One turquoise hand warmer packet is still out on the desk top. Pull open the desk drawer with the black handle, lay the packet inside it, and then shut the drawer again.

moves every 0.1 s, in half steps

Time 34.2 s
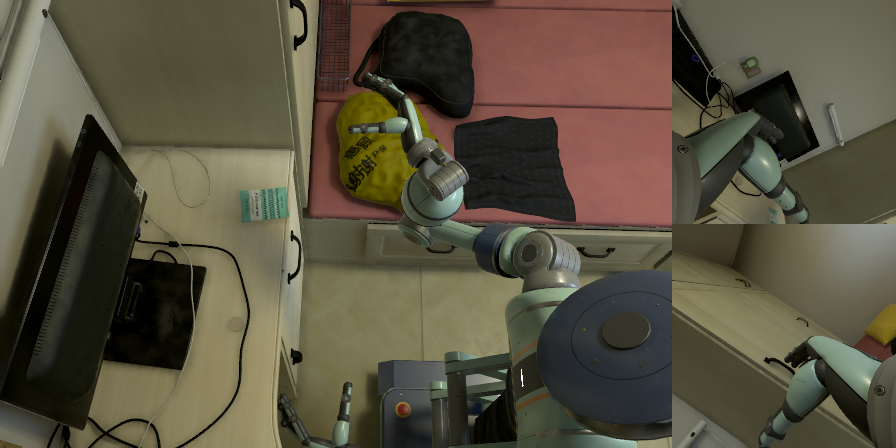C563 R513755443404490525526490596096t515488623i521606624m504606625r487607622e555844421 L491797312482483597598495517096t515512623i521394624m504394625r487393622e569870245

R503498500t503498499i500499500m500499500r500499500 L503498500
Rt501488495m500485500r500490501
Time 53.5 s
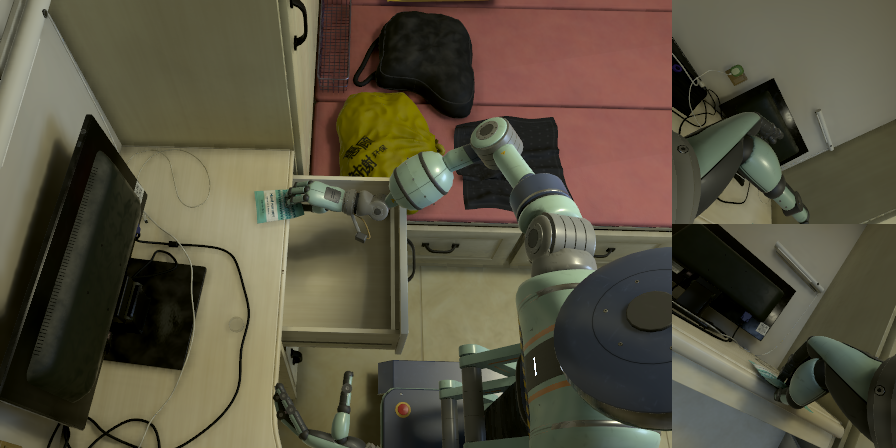C563 R473862445425564517438423514005t515538625i521558625m504559627r487553622e594807453 L491775312482483597598495517096t515512623i521394624m504394625r487393622e569848245

Rt500506500
hold
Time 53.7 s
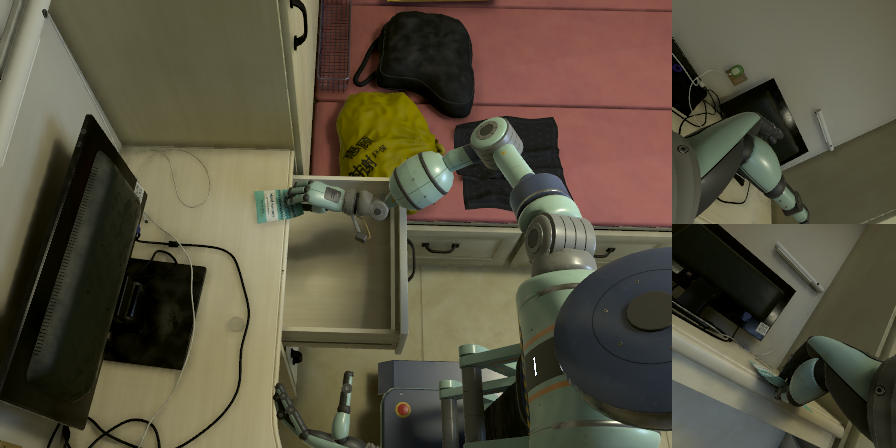C563 R473862445425564517438423514003t515540625i521559625m504559627r487553622e594807453 L491775312482483597598495517096t515512623i521394624m504394625r487393622e569848245

Rt500506500
Rt500503498m500496498
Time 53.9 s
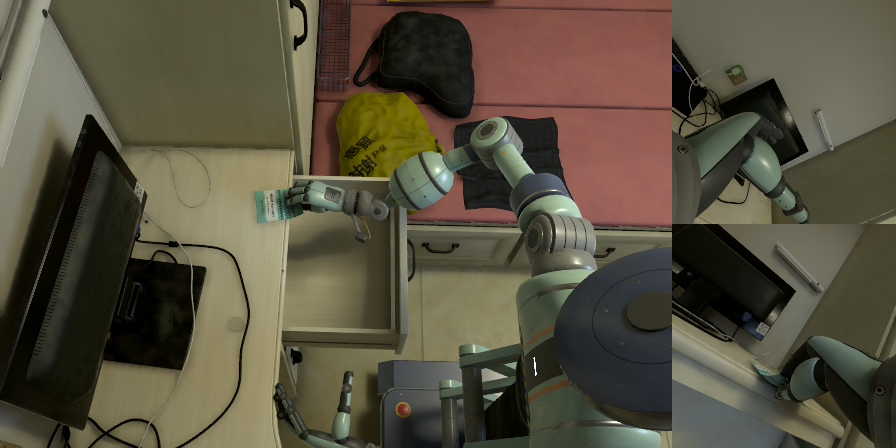C563 R474862445425564517437423514002t515541625i521559626m504559627r487553622e594807453 L491775312482483597598495517096t515512623i521394624m504394625r487393622e569848245

Rt501508497i500495499m500494498
Rt501509497
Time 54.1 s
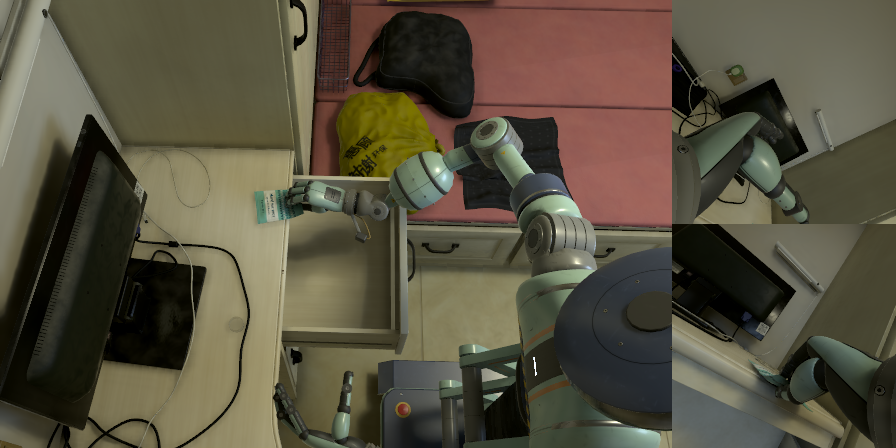C563 R473862445425564517438423514000t515542624i521558626m504558626r487553622e594807453 L491775312482483597598495517096t515512623i521394624m504394625r487393622e569848245

hold
Rm500495498
Ri500495498r500498499
hold
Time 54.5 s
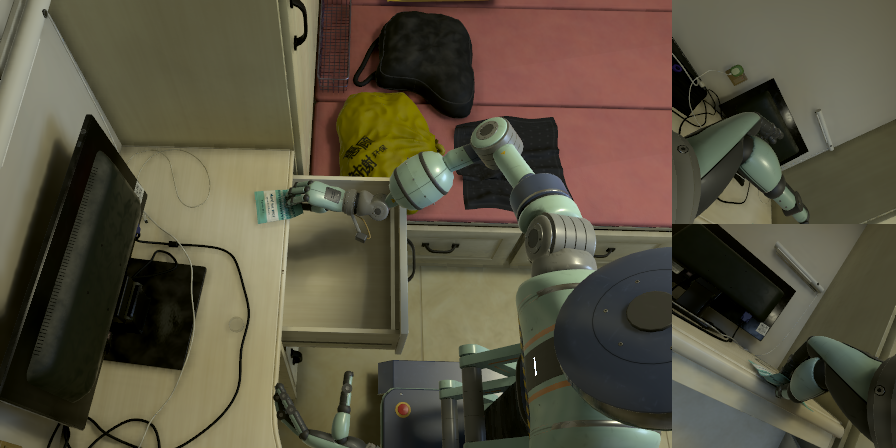C563 R474862445425564517438423514000t515543625i521558626m504558627r487553622e594807453 L491775312482483597598495517096t515512623i521394624m504394625r487393622e569848245

R507500500
R518486499
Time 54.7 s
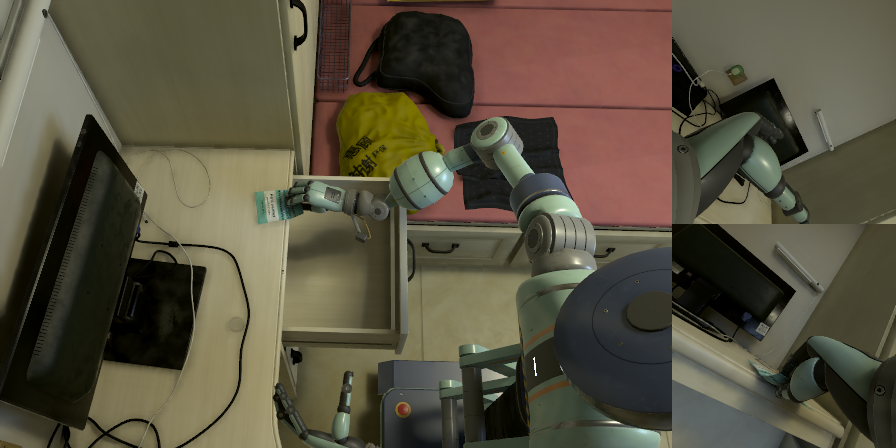C563 R474862445425564517437423514000t515543625i522558625m504557626r487553622e595806453 L491775312482483597598495517096t515512623i521394624m504394625r487393622e569848245

R534474498500502497500t501507497
R551468499500506497500t501508497i499494498
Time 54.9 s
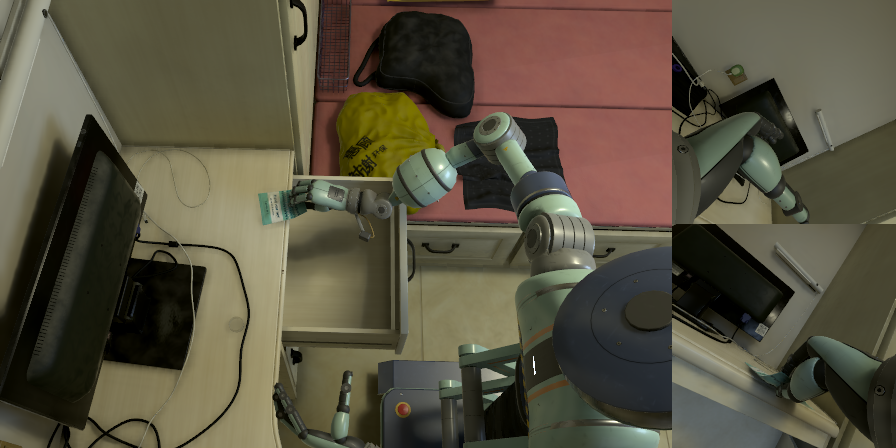C563 R477859445426565517437424514000t515544624i522558625m504556626r487552622e597803455 L491775312482483597598495517096t515512623i521394624m504394625r487393622e569848245

R567474498498510496500t501505498i499496499
R576488500496518492500
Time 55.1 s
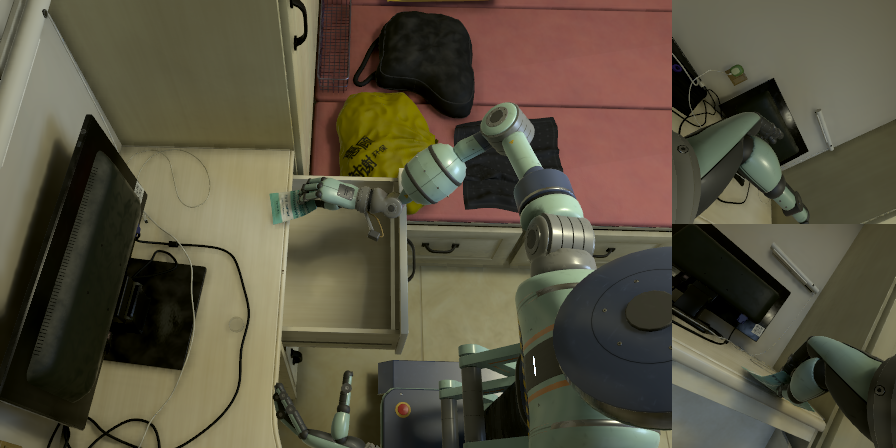C563 R484857445427566519436425517000t514544624i521558625m504555626r487552621e600797457 L491775312482483597598495517096t515512623i521394624m504394625r487393622e569848245

R573502503494526488500t501507498i499495499
R555514510495530486500t502509497i500495498
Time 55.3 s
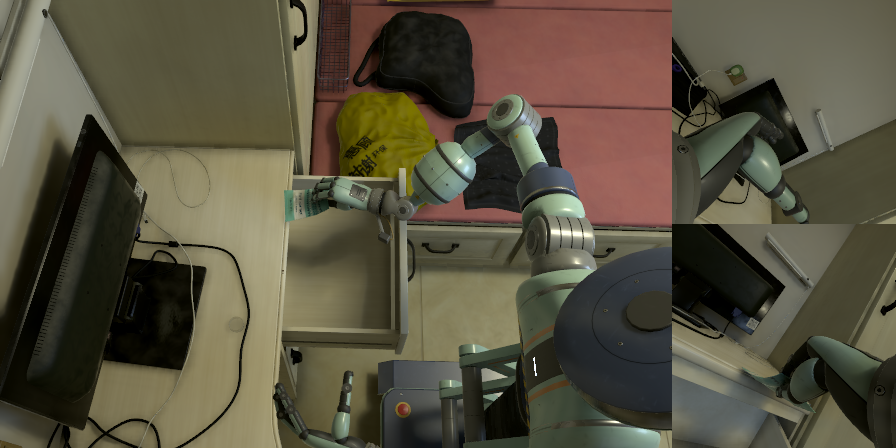C563 R492857445432569524435428525000t514543624i521557626m504555625r487552621e602793459 L491775312482483597598495517096t515512623i521394624m504394625r487393622e569848245

R536522515494530488500t502510497i500494498m500497499
R529524518493532490500t502507498i500495499
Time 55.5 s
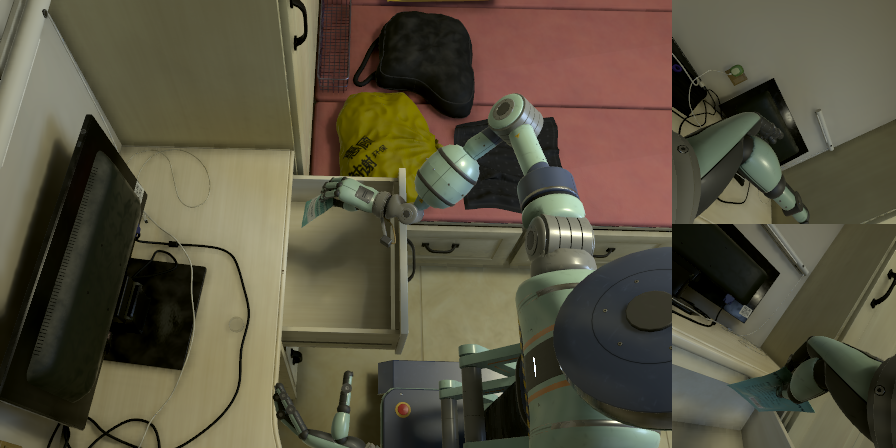C563 R496859447439573530435432534000t514544624i521557625m504555626r487551621e603794458 L491775312482483597598495517096t515512623i521394624m504394625r487393622e569848245

R528522516494532488500t502505498i499496499m500498499
R527522513494528488500
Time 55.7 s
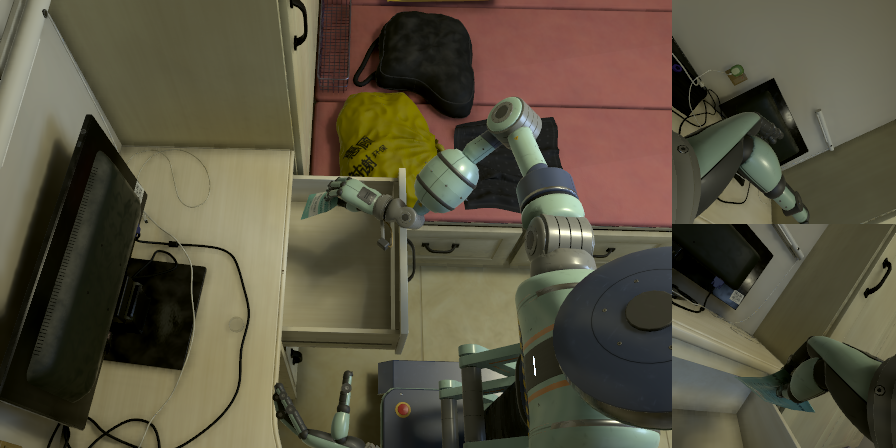C563 R499862449446576535437436543000t514544624i521557626m504555626r487551621e602796458 L491775312482483597598495517096t515512623i521394624m504394625r487393622e569848245

R525518514495524491500t502506498
R520512510496520495500
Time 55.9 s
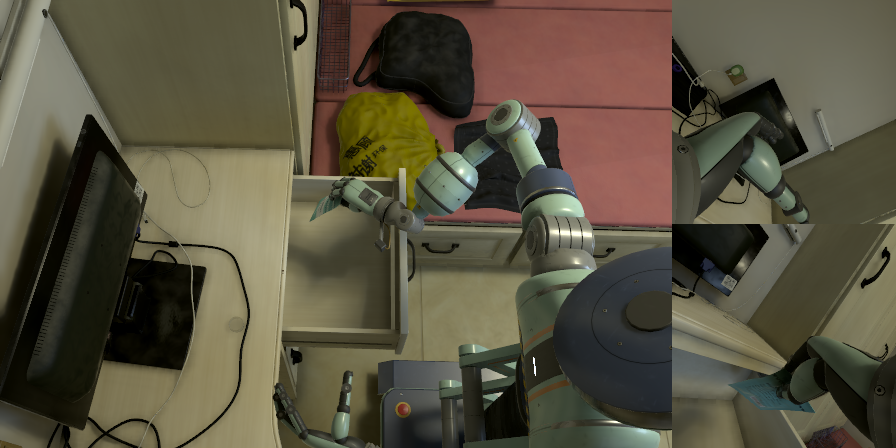C563 R502865451452579538439439550000t514543624i521557626m504555625r487551621e602797457 L491775312482483597598495517096t515512623i521394624m504394625r487393622e569848245

R514508508498514496500
hold
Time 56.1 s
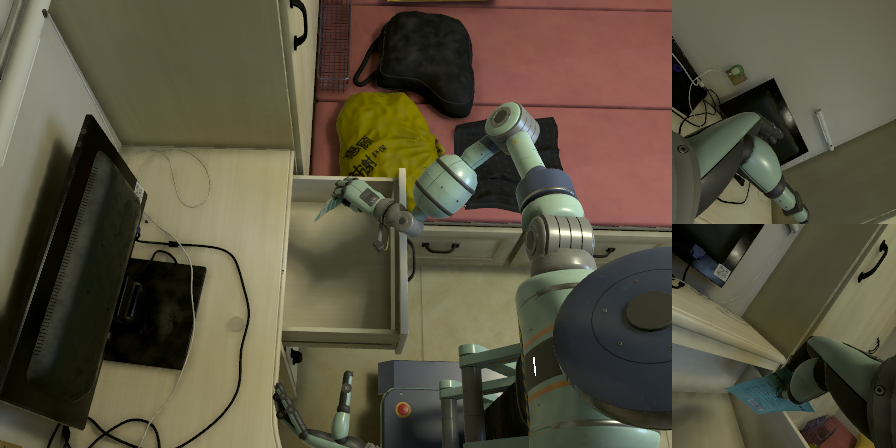C563 R504866452456580540441440554000t513543624i521557626m504555625r487551621e602799457 L491775312482483597598495517096t515512623i521394624m504394625r487393622e569848245

hold
hold
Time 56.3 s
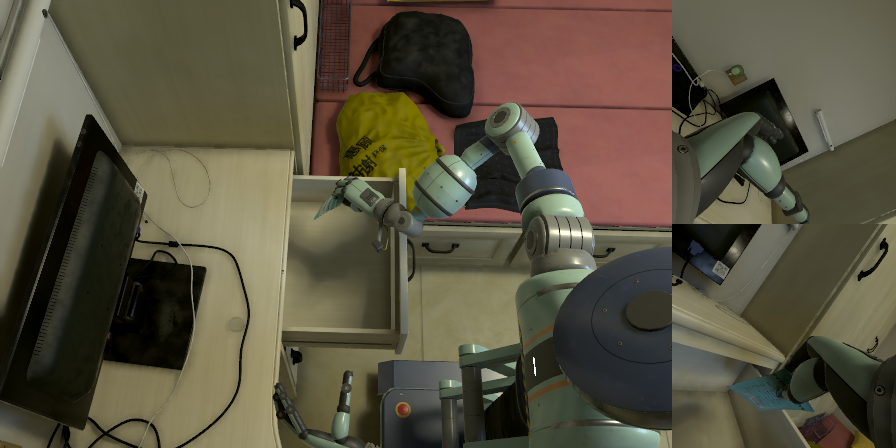C563 R504866452456580540441440555000t513543624i521557626m504555625r487551621e602799457 L491775312482483597598495517096t515512623i521394624m504394625r487393622e569848245

hold
hold
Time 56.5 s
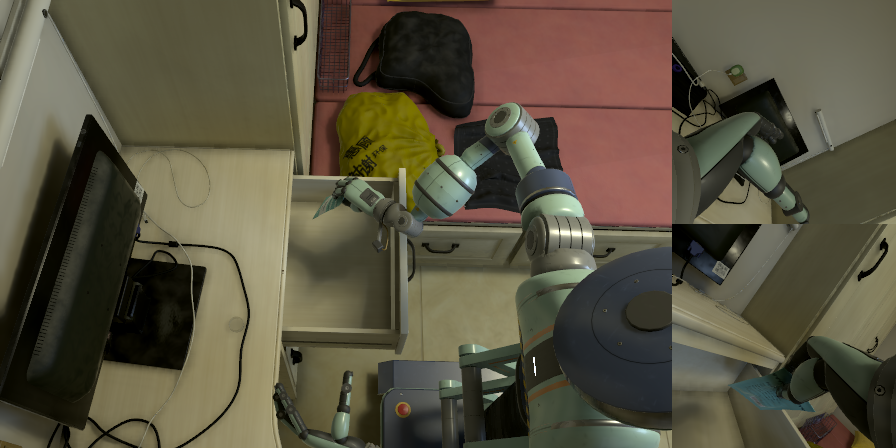C563 R504866452456580540441440555000t514543624i521557626m504555625r487551621e602799457 L491775312482483597598495517096t515512623i521394624m504394625r487393622e569848245

hold
hold
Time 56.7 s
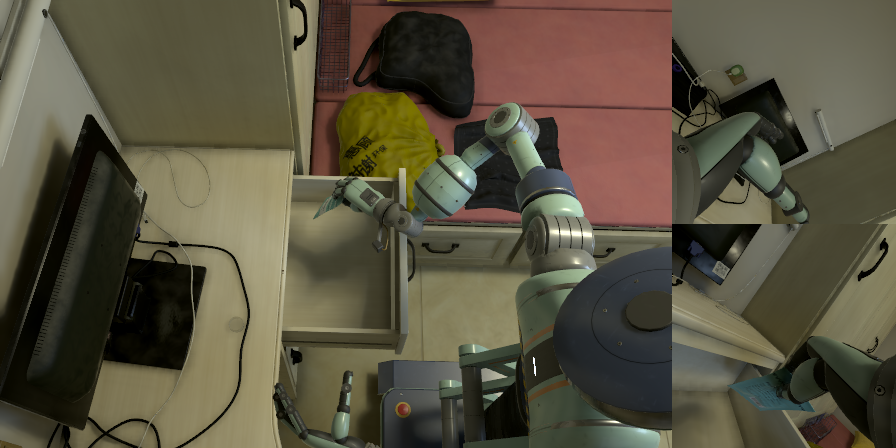C563 R504866452456580540441440555000t514543624i521557626m504555625r487551621e602799457 L491775312482483597598495517096t515512623i521394624m504394625r487393622e569848245

hold
hold
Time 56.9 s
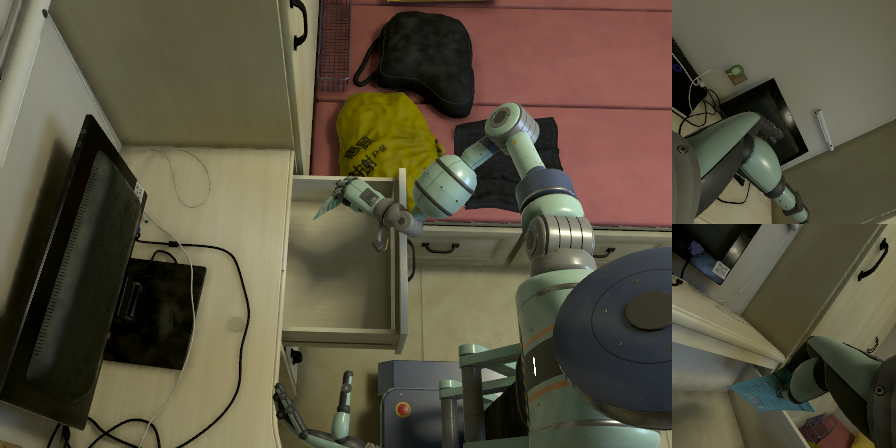C563 R504866452456580540441440555000t514543624i521557626m504555625r487551621e602799457 L491775312482483597598495517096t515512623i521394624m504394625r487393622e569848245

hold
hold
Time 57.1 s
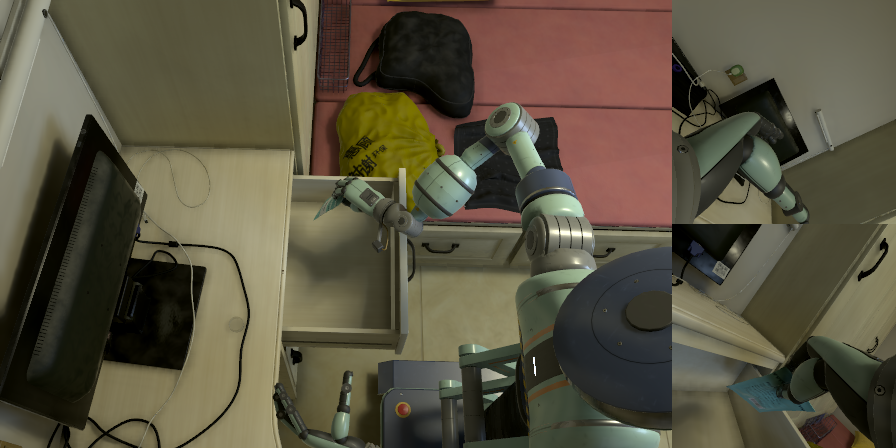C563 R504866452456580540441440555000t513543624i521557626m503555625r487551621e602799457 L491775312482483597598495517096t515512623i521394624m504394625r487393622e569848245

hold
hold
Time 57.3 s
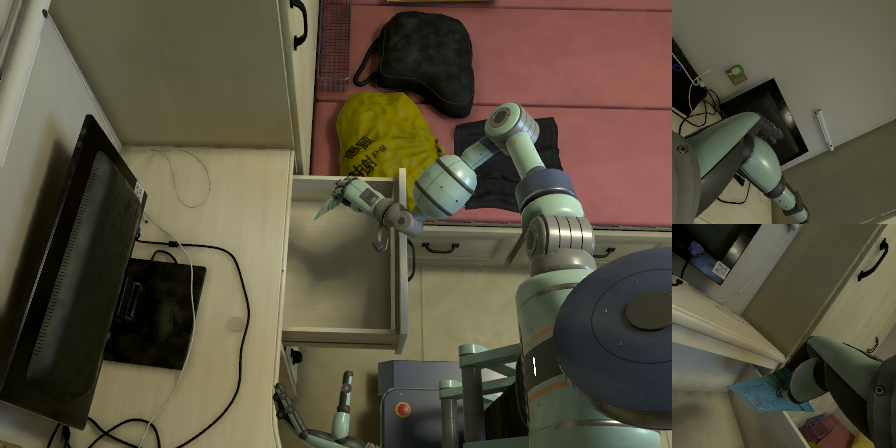C563 R504866452456580540441440555000t513543624i521557626m503555625r487551621e602799457 L491775312482483597598495517096t515512623i521394624m504394625r487393622e569848245

hold
hold
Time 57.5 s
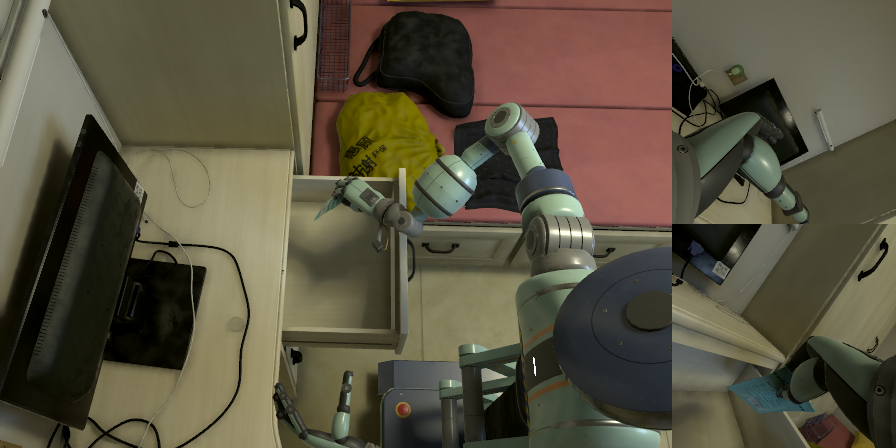C563 R504866452456580540441440555000t514543624i521557626m503555625r487551621e602799457 L491775312482483597598495517096t515512623i521394624m504394625r487393622e569848245

hold
hold
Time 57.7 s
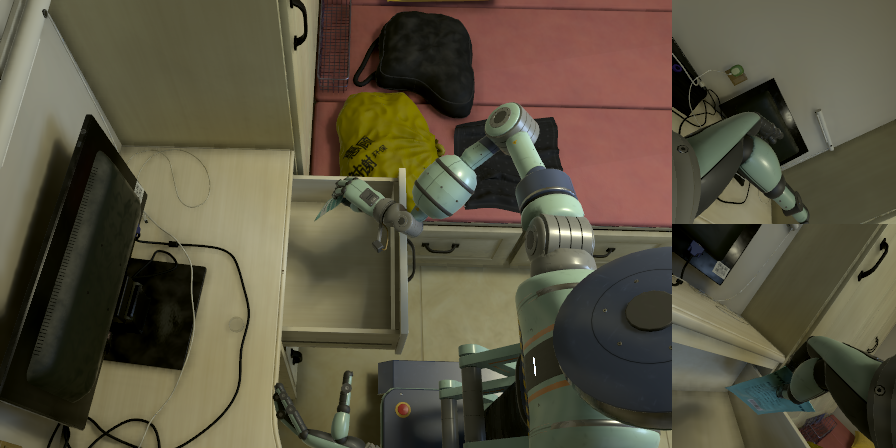C563 R504866452456580540441440555000t514543624i521557626m503555626r487551621e602799457 L491775312482483597598495517096t515512623i521394624m504394625r487393622e569848245

hold
hold
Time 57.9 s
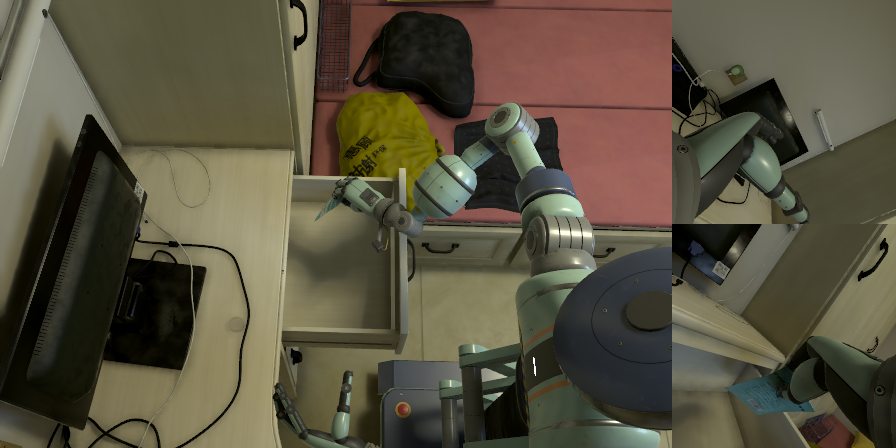C563 R504866452456580540441440555000t514543624i521557626m503555626r487551621e602799457 L491775312482483597598495517096t515512623i521394624m504394625r487393622e569848245

hold
hold
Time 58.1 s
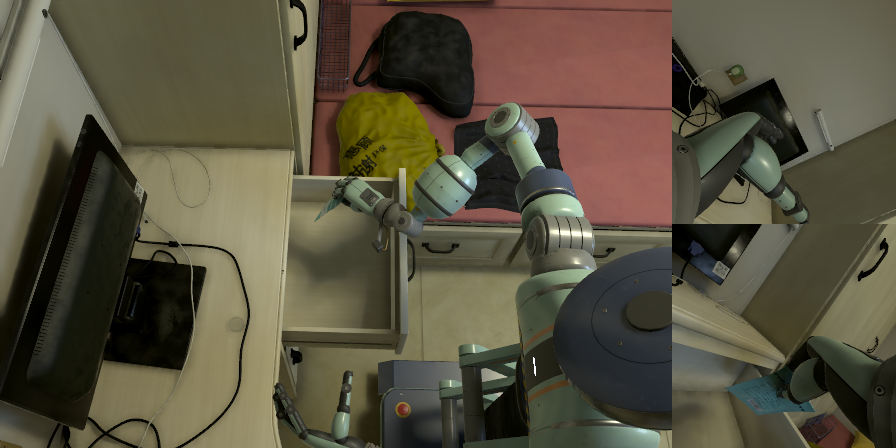C563 R504866452456580540441440555000t514544624i521557626m503555626r487551621e602799457 L491775312482483597598495517096t515512623i521394624m504394625r487393622e569848245

hold
hold
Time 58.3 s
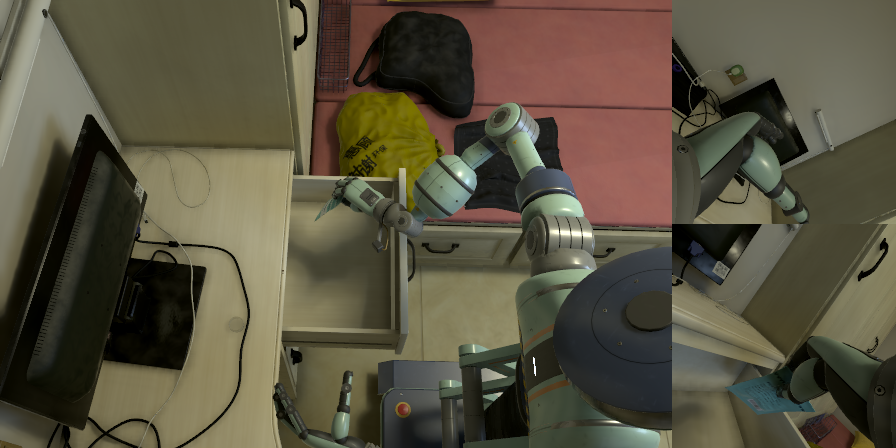C563 R504866452456580540441440555000t514544624i521557626m503555626r487551621e602799457 L491775312482483597598495517096t515512623i521394624m504394625r487393622e569848245

hold
R489518504498504499500e478534486
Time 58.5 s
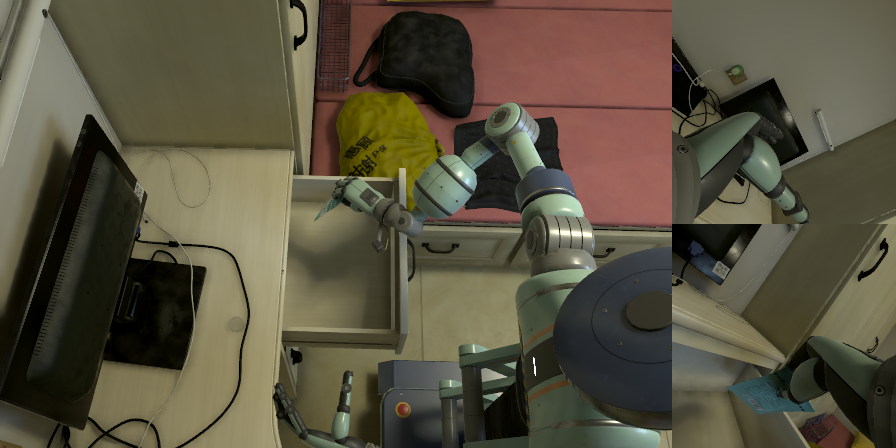C563 R504866452456580540441440555000t514544624i521557626m503555626r487551621e602799457 L491775312482483597598495517096t515512623i521394624m504394625r487393622e569848245

R474538508498508499500
R457558510497510498500
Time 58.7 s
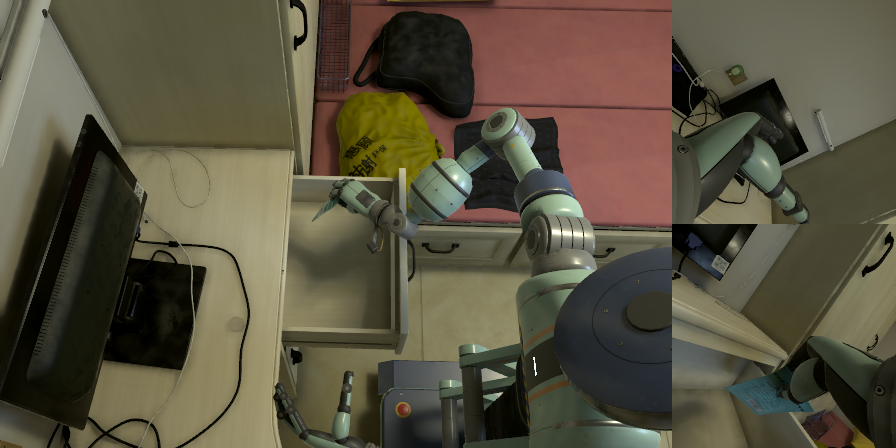C563 R501870453458581541442441557000t513544624i521557626m503555626r487551621e599803455 L491775312482483597598495517096t515512623i521394624m504394625r487393622e569848245

R447572513498512496500t502507498i500495499m501497499
R445576513497514498500t502506498
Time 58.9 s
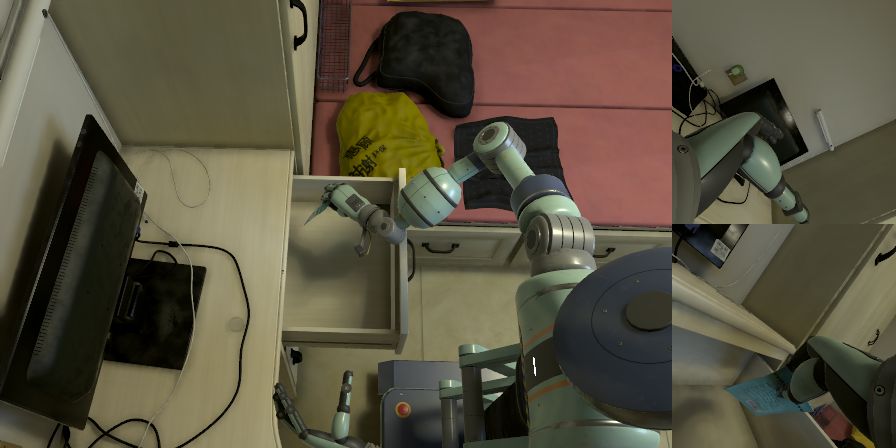C563 R495878454461582542444443560000t513544624i521557626m504556626r487551621e595812450 L491775312482483597598495517096t515512623i521394624m504394625r487393622e569848245

R451574511497512498500t502508497i500495498
R471570505497508498500t502509497i500494498m500496498e447558444
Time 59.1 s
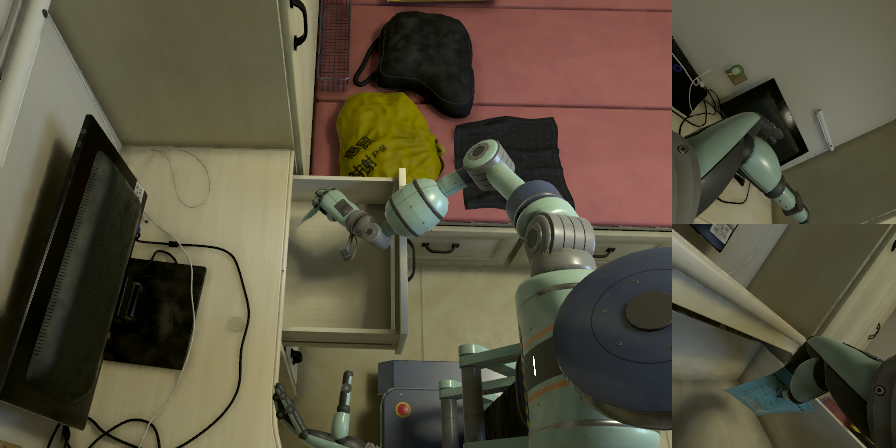C563 R489887456464583542446444563000t513543624i521557626m504556626r487551621e590820444 L491775312482483597598495517096t515512623i521394624m504394625r487393622e569848245

R492560497497504498500t503511497m500495498
R511546486492502494500t503512496i499493498r500499500
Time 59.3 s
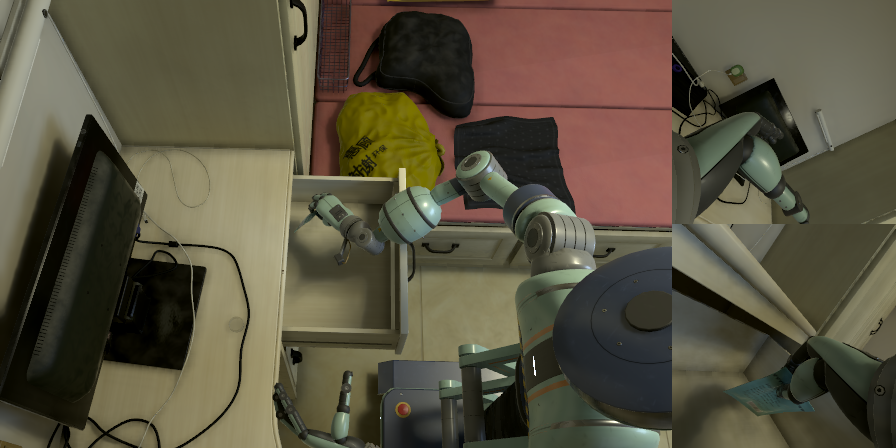C563 R487894455465584542447446565000t514544624i522557626m504556626r487551621e588824440 L491775312482483597598495517096t515512623i521394624m504394625r487393622e569848245

R520536477487500490500t502510497i499494498
R521530479484500488500
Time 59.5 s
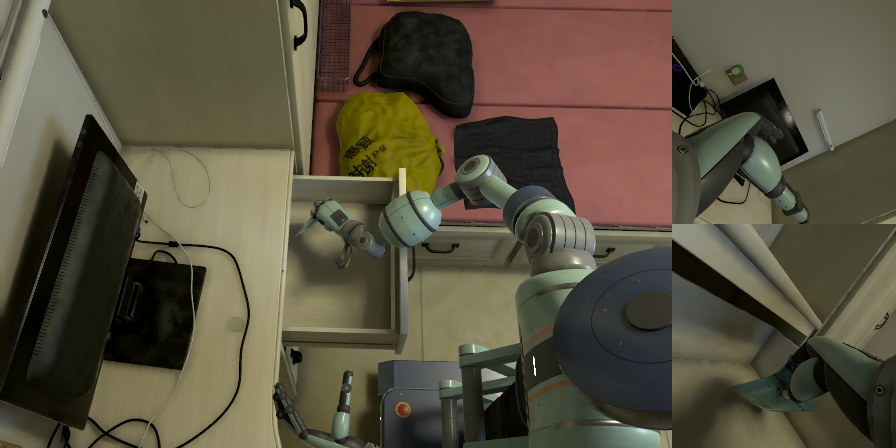C563 R489898453469587538445451567000t514544624i521557626m504556626r487551622e588825439 L491775312482483597598495517096t515512623i521394624m504394625r487393622e569848245

R518532483481500485500t502506498i499496498m500496498
R513534487481500483500
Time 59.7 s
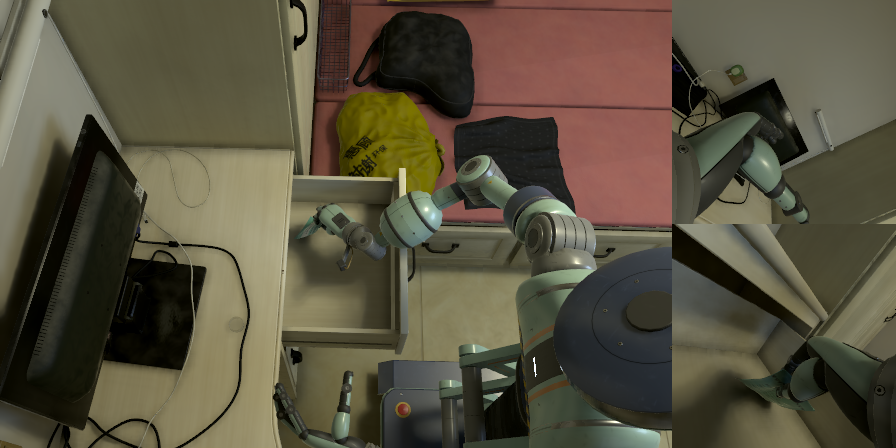C563 R491902450473591532443458571000t514544625i521557626m504555626r487551622e588825439 L491775312482483597598495517096t515512623i521394624m504394625r487393622e569848245

R510532490481500483500
R508526493483500487500
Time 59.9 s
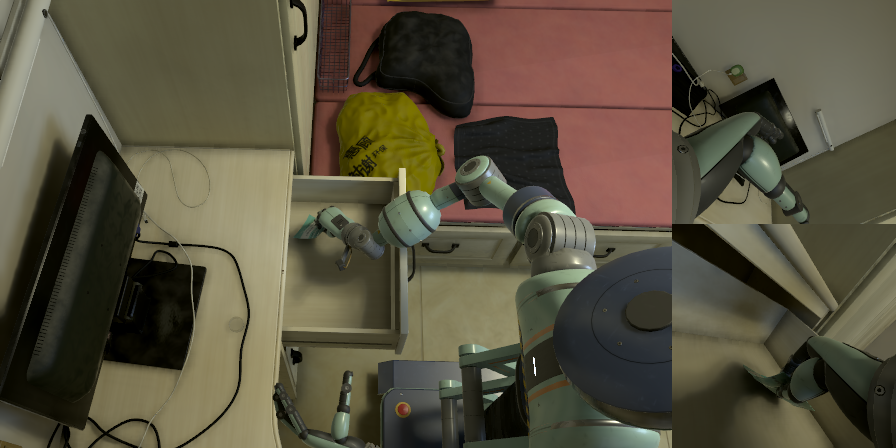C563 R492906449480595525440468573000t514543624i521557625m504555626r487551622e587825439 L491775312482483597598495517096t515512623i521394624m504394625r487393622e569848245

R506518495487500490500
R505508496492500494500
